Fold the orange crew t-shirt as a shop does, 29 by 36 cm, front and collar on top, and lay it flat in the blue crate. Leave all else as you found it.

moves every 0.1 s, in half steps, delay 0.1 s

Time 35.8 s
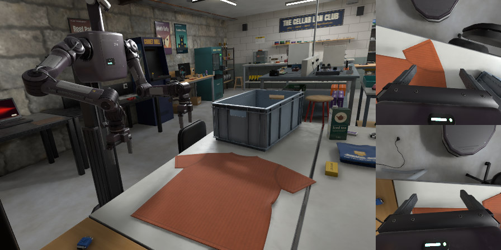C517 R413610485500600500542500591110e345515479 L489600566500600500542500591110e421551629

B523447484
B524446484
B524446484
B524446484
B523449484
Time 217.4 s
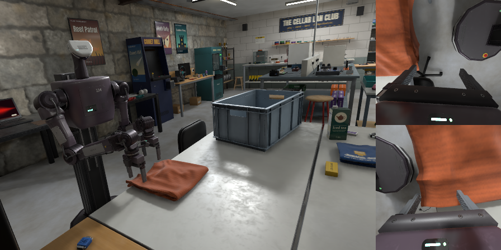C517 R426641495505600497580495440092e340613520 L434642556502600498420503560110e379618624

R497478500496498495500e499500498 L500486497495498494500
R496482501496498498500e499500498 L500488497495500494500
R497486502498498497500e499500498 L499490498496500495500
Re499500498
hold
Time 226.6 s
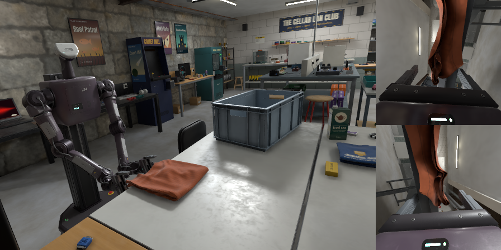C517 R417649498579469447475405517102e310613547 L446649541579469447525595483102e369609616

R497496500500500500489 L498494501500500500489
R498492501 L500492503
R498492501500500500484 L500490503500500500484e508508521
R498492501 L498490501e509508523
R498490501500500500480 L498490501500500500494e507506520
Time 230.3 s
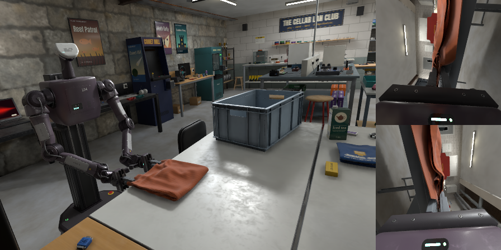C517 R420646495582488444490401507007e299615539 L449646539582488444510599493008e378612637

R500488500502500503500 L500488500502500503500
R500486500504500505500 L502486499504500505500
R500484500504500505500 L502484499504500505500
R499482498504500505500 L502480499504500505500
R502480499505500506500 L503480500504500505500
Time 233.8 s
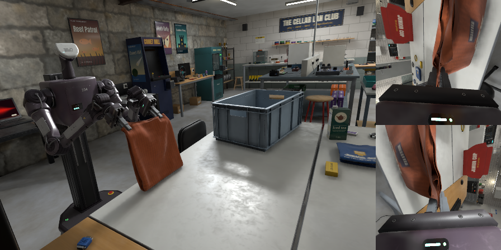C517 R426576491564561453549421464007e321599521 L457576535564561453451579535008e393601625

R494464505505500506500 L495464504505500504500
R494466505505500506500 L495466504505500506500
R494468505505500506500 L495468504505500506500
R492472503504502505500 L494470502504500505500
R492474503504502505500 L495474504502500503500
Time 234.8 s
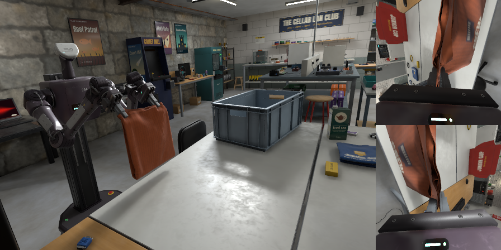C517 R424562492558570458556428458007e331589518 L455562536558570457444572541008e395593611

hold
hold
hold
hold
hold
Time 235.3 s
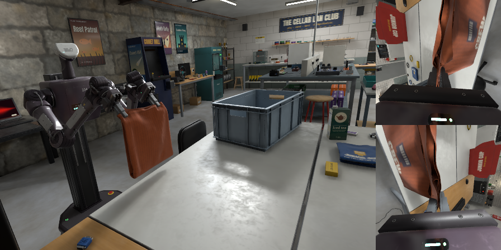C517 R424562492558570458556428458007e331588518 L456562536558570458444572541008e395592610

L498498504
hold
hold
hold
hold
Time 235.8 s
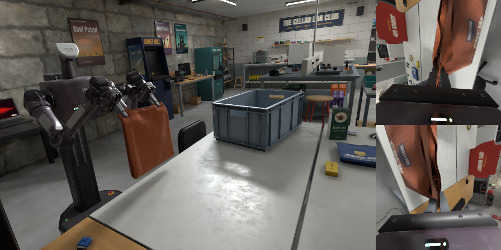C517 R424562492558570458556428458007e331589518 L456562536558570458444572541008e395593610

hold
hold
hold
hold
hold
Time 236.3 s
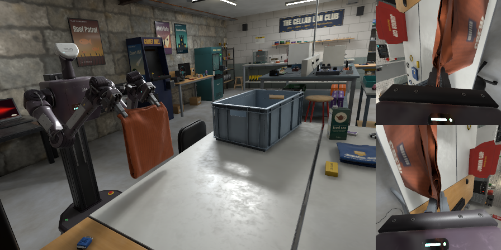C517 R424562492558570458556428458007e331589518 L456562536558570458444572541008e395593610

hold
hold
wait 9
R498496501
R498490501e502492503 L497492502e498492497
R498482501e502484503 L497482502e498482497
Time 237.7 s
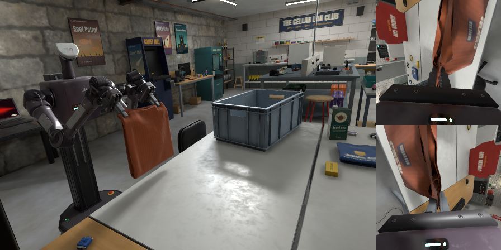C517 R424562492558570458556428458007e331588518 L456562536558570458444572541008e395593610

R497474502e502476503 L497472502e499474498
R497466502e502468503 L498466501e502466499
R497458502e504460502 L498458501e502458499
R497452500e506454501 L498452501e502454496
R497448500e506452501 L498448501e504452495
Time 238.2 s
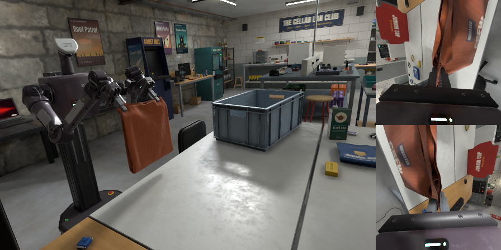C517 R424554492558570458556428458007e331581518 L455554536558570458444572541008e394585610

R497450502e506454501 L498450501e502454496
R497456502e504458502 L497456502e502458499
R498458501e502460503 L497460502e500460500
R498458501e502460503 L498458501e500458500
R497456502e502458503 L498456501e502458499
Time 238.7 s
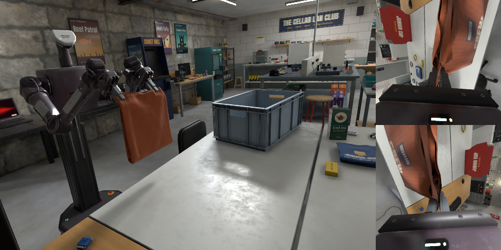C517 R424541492558570458556428458007e332569517 L455541536558570458444572541008e395573609

R497458502e502460503 L497458502e500458500
R498458501e502458503 L497458502e500458500
R498456501e504456502 L498456501e502456499
R497456502e504458502 L498456501e502458499
R496460501e502462503 L497460502e500460500
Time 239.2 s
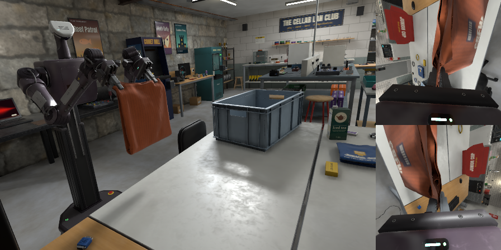C517 R424530492558570458556428458007e332557518 L455530536558570458444572541008e395561609

R497458500e502460503 L497458502e502458499
R498458501e502458503 L498458501e502458499
R497456502e504458502 L498458501e502458499
R497460502e502460503 L497460502e500460500
R497458502e502458503 L497458502e500458500
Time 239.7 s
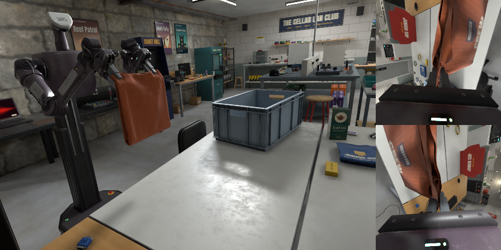C517 R424519492558570458556428458007e332546518 L456519536558570458444572541008e395550609

R497458502e502458503 L497458502e502456499
R497458502e504458502 L498458501e502458499
R498460501e504460502 L498458501e502460499
R497460500e502460503 L498460501e502460499
R497458502e502458503 L497458502e502458499
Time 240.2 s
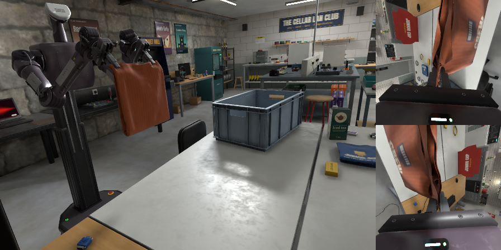C517 R424508492558570458556428458007e332535517 L456508536558570458444572541008e395539609

R497456502e502458503 L497456502e502458499
R497458502e502458503 L497458502e502458499
R497460502e502460503 L497460502e500460500
R498464501e501462504 L497464502e500462500
R497470500e499466506 L498470501e498464504
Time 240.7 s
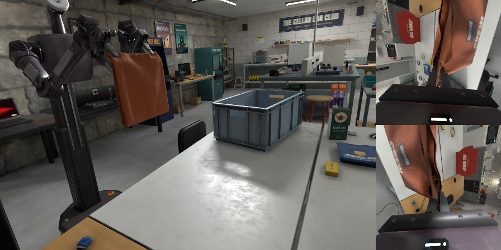C517 R424497492558570458556428458007e332524517 L455497536558570458444572541008e395528609

R497478502e499476506 L498478501e500474503
R497486502e502486503 L497486502e500486500
hold
hold
hold
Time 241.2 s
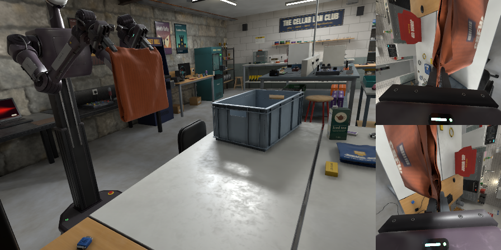C517 R424492492558570458556428458007e331519518 L455492536558570458444572541008e394523610

hold
hold
hold
E503499
E518495
L498498501 E544489
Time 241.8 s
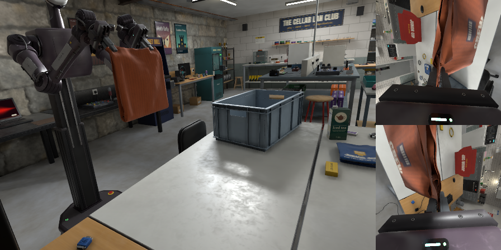C517 R424492492558570458556428458007e331519518 L455492536558570458444572541008e394523610

E576481
R497498502 E607473
E630467
E645464
E648463
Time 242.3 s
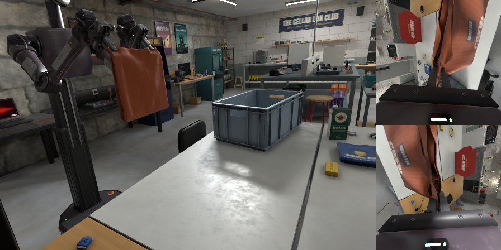C517 R424492492558570458556428458007e331519518 L456492536558570458444572541008e394523610

E641465
E622470
E595477
E560485
hold
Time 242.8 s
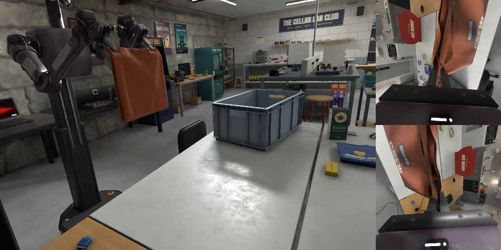C517 R424492492558570458556428458007e331519518 L456492536558570458444572541008e394523610

hold
hold
hold
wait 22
B500501500
B499503499
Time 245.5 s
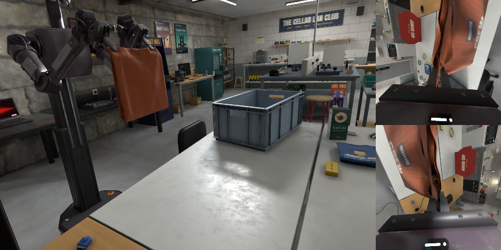C517 R424492492558570458556428458007e331519518 L456492536558570458444572541008e394523610

B498508498
B497512497
B496517497
B494521496
B493525495
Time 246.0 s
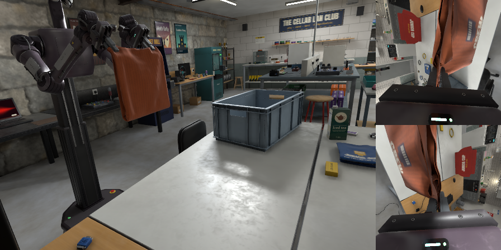C517 R425492496558570457555428458007e332519522 L457492540557570457444572542008e396523614

B493528493
B493532493
B491536492
B490540491
B490543490
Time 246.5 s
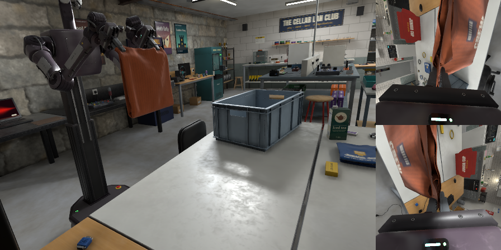C517 R429492509556570456554428456007e336519537 L462492553556570456445572544008e403523628

B489546490
B488549490
B487552489
B487554488
B487556487
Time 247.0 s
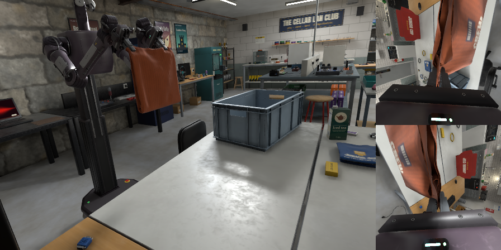C517 R436492530554570453553428454007e344519561 L471492572554570453447572546008e414523648

B486559487
B485561487
B485563486
B485564486
B484565486
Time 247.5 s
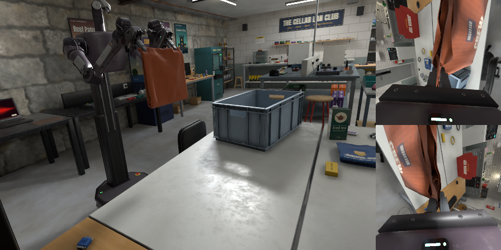C517 R446492555552570451550428452007e355519590 L482492595552570451450572548008e429523674

B484565486
B484566485
B485566485
B485566485
B484565486
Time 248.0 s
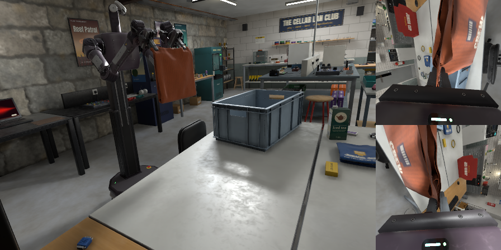C517 R457492582549570448547428449007e369519621 L496492620549570448452572551008e448523701

B484565486
B485564486
B485564486
B485562486
B486560487
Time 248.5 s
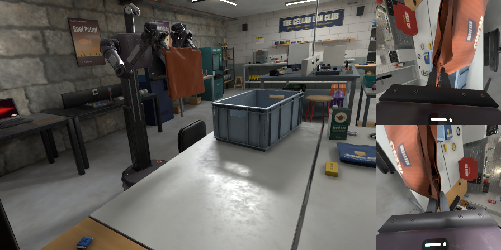C517 R471492607546570445544428446007e385519652 L511492643546570445455572554008e468523727

B486557487
B486555488
B487554488
B488551488
B489548489
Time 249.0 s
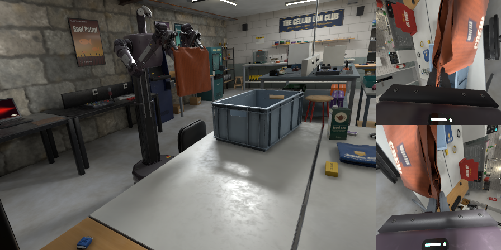C517 R483492629543570443542428444007e400519678 L525492662543570443458572556008e486523748

B489545490
B490542491
B490538492
B491534492
B492531493
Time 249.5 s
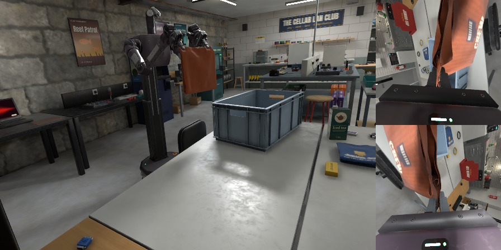C517 R493492644541570441540428443007e412519697 L537492676541570441460572557008e501523764

B494527494
B495523495
B495519496
B496515497
B498510498
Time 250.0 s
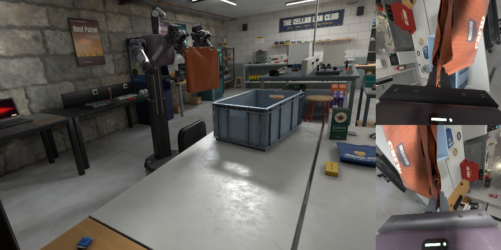C517 R499492653540570441539428442007e419519708 L544492684540570441461572558008e510523774

B499506498
hold
B499503499
B499507497
B498512494
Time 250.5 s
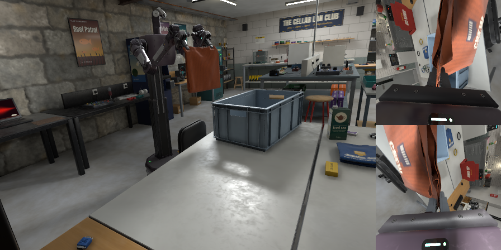C517 R500492654540570440538428442007e421519711 L544492685540570440462572558008e512523776

B497516492
B496520490
B496525487
B495529485
B495533483
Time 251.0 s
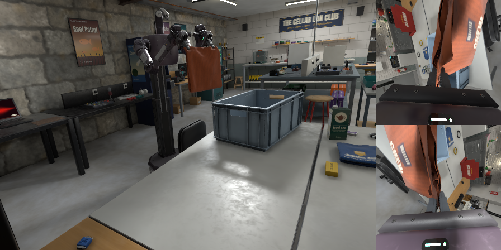C517 R502492659537570439536428440007e425519718 L547492688537570439464572560008e518523779

B494536481
B494540480
B493544478
B493547476
B492550474
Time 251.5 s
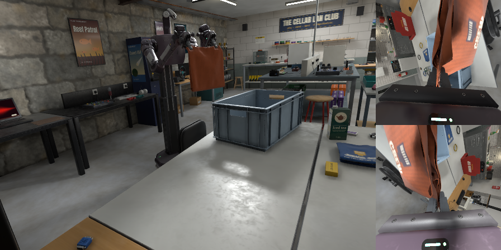C517 R507492668533570436531428438007e434519732 L554492693532570436469572562008e532523787

B492553473
B491556472
B491557471
B491559469
B491562468
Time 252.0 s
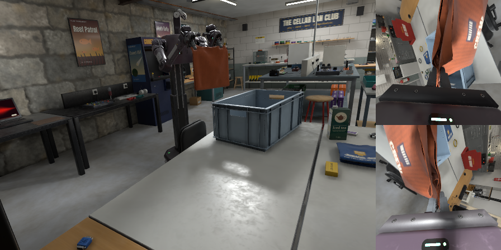C517 R515492681525570433524428435006e449519751 L565492701525570433476572565008e552523795

B491563468
B491564468
B491565467
B490565466
B490566466
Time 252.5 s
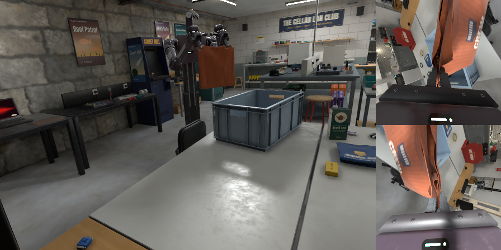C517 R526492694517570430516428432006e469519772 L578492707517570430484572568008e577523802

B490566467
B491565467
B491564467
B491564467
B491563468
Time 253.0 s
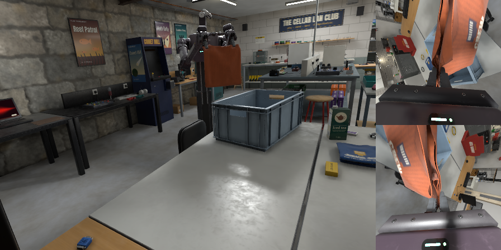C517 R538492705507570429507428431006e492518790 L592492712507570429493572569008e603523806

B491560469
B491558470
B491556471
B492554473
B492551474
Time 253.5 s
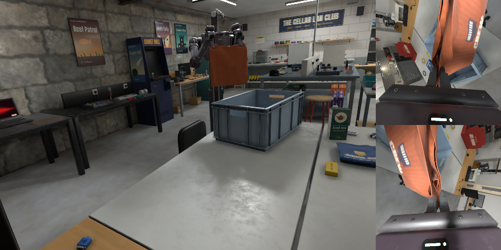C517 R551492714499570428499428430006e516518804 L605492715499570428501572570008e627523807

B492548475
B493545477
B494542479
B494538481
B494534483
